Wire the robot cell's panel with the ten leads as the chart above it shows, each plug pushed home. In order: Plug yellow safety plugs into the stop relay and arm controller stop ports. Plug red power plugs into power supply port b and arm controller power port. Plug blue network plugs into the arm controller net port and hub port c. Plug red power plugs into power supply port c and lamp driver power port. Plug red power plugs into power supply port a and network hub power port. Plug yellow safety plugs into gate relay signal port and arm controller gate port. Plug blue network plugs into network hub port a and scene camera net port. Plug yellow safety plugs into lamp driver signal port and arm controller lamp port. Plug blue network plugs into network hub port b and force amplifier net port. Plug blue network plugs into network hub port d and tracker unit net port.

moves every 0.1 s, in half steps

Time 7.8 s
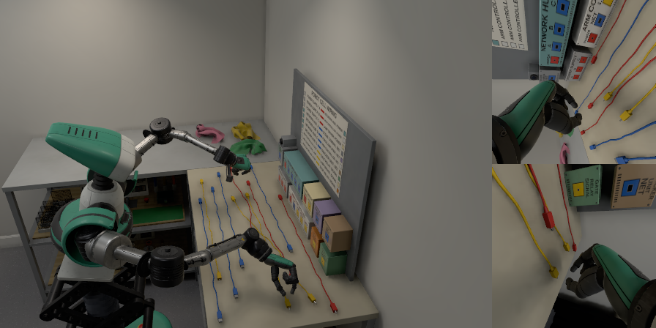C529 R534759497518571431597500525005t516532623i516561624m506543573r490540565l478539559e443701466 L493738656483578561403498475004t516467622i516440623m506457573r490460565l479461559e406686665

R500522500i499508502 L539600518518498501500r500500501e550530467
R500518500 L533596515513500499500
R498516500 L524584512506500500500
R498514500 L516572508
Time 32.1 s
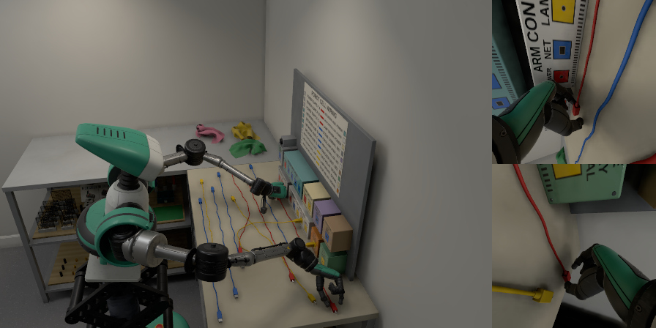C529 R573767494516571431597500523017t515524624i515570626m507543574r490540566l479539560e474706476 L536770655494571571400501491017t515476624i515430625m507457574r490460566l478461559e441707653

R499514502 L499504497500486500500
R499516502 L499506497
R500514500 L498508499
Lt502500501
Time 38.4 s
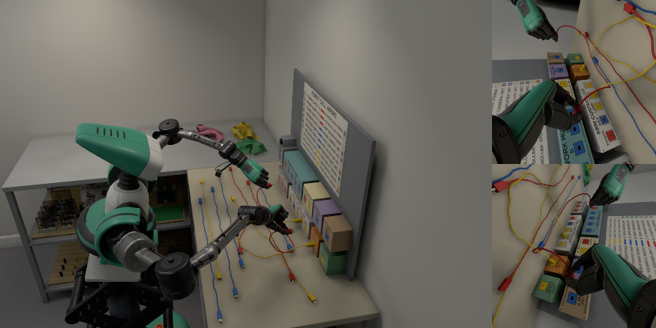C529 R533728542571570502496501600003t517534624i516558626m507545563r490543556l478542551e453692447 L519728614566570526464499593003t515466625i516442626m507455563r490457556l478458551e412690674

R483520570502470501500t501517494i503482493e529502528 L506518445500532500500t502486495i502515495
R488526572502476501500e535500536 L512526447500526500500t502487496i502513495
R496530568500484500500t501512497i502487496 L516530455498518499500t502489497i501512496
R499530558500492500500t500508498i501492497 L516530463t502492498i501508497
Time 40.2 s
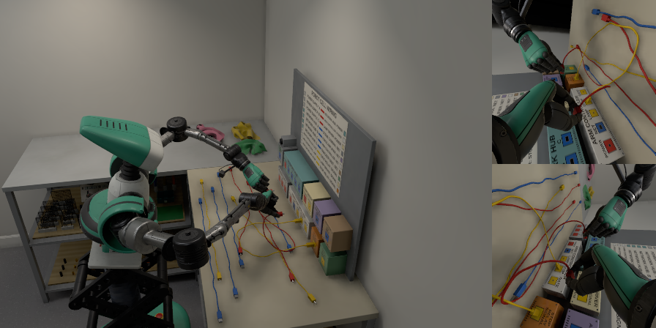C529 R527736583569571514480500598003t516533624i516559626m507545564r490543557l479542552e458692484 L519736623570570514481499598003t516467625i516441626m507455564r490457557l478459552e417693695

B501561500
Lt500491498m500500501l501500500 B500563500
B500564499
B500562499
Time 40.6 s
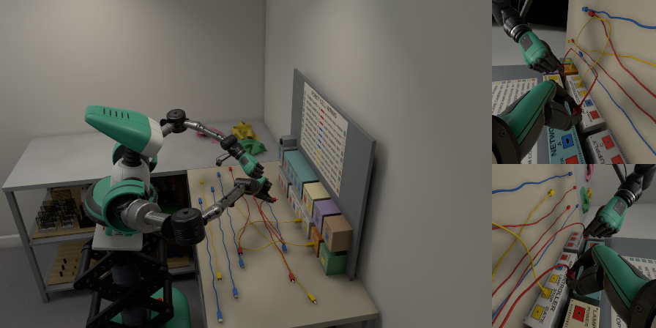C529 R523736606569571514480500598003t516533624i516559626m507545564r490543557l479542552e454692503 L515736646570570514481500598003t515467625i516441626m507455564r490457557l478459552e413693715

B501558500
B501552500
B500545500
Rt500509498l500499500 B500536500
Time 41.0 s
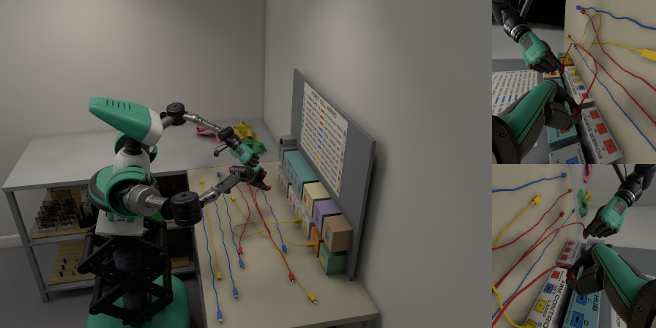C529 R519736628569571514480501598003t516533624i516559626m507545564r490543557l479542552e450692525 L511736668570570514481500598003t515466625i516441626m507455564r490457557l479459552e409693736

B500527500
B500516500
hold
hold
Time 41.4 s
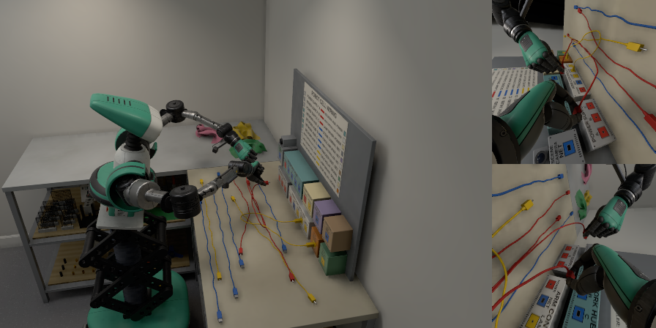C529 R517736635569571514480501598003t515533625i516558626m507545564r490543557l478541552e448692532 L509736675570570514481500598003t515466625i516441626m507455564r490457557l479459552e408693744

hold
hold
hold
hold
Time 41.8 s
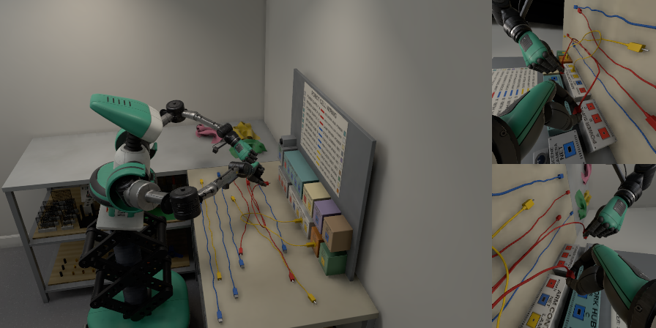C529 R517736635569571514480500598003t515533625i516558626m507545564r490543557l478541552e448692532 L509736675570570514481500598003t515466625i516441626m507455564r490457557l479459552e408693744

hold
hold
R502502501 L502502499
R507506504 L508506500
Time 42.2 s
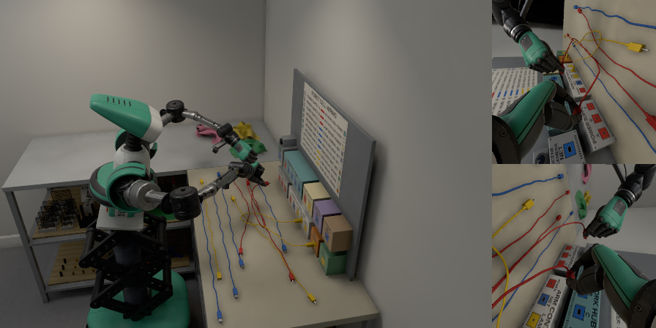C529 R517736634569571514480500598003t515533625i516558626m507545564r490543557l478541552e448692532 L510736674570570514481500598003t515466625i516441626m507455564r490457557l479459552e408693744

R520522508 L521522498
R534538512 L535538496
R543562515 L547562496
R549578517 L553576497t500491497i501509498
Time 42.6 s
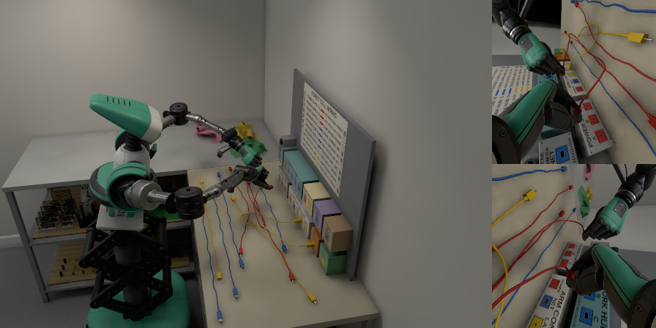C529 R523744637569571514480500598003t515533625i516558626m507545564r490543557l478541552e452696537 L516744674570570514481499598003t515466625i516441626m507455564r490457557l479459552e413696740

R553584518t502510497e529536542 L555582498t500489496i502511497m500500499e543536467
R552576516t502511497i502489497 L554576500t500488496i502513496r500500499l500499499e542538467
R546560512501502498500t502513496i502487496m500500499r500500499l500501499 L547560502t501486496i502515495e535536469
R537544509t502514495i503485495 L537544503500498500500t502485495i502516494
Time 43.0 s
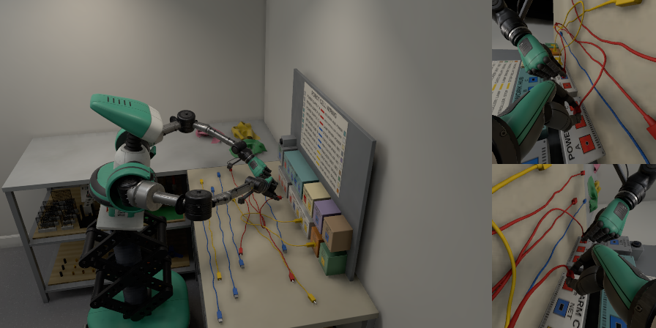C529 R534760640569571514480500598003t515533625i516558626m507545564r490543557l478541552e458704546 L527760674569571514481499598003t514466624i516441626m507455564r490457557l478458551e422704734

R524520505t502516495i503484494 L524520503t503483494i503517493m500500499
R508510502t502517494i503482493 L510510501i503517494
R502500501t502515495i502485494r500501499 Lt502486495i502514495
Rt502510497i501490497 Lt502490497i502509497
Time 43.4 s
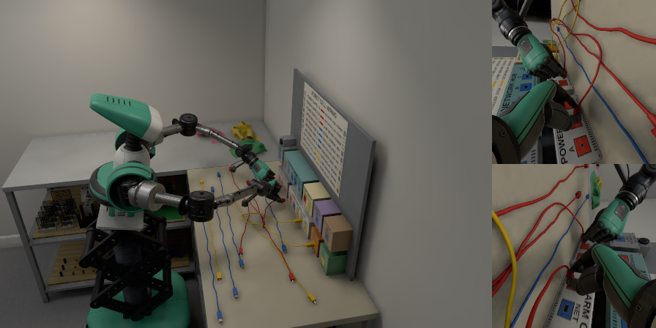C529 R537763641569571514481500598003t515534624i516558626m507545563r490543556l478542551e459707548 L531762674569571514480500598002t514466624i516441626m507455563r490457556l478458551e424707732

Rt502508498i501492498 Lt502492498i502508498
Rm500500501r500500501l501500501 Lm500500501
Rr500499501 Ll500501501
Rl501499501 Li500509497r500500501
